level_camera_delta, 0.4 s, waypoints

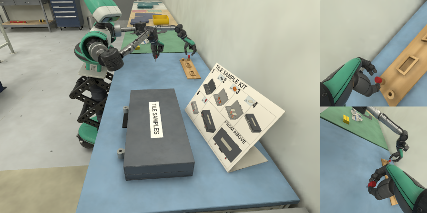R -29 481 1291, 0 100 0, 40 -1 92, 11, tips 16 33 124, 23 60 125, 6 60 126, -10 42 56, -22 41 51. L 250 555 1551, 0 100 0, -98 0 19, 32, tips 15 -23 124, 23 -70 125, 6 -70 125, -10 -40 66, -22 -39 60. Base. Camera 627, 0 58 81, 100 0 0

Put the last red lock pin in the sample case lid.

R500500500500500500489t501520493i498490497m500490496r500500500l501499500 L500519500500500500501t500500500i500500500m500500500r500500500l501500500 B500500500
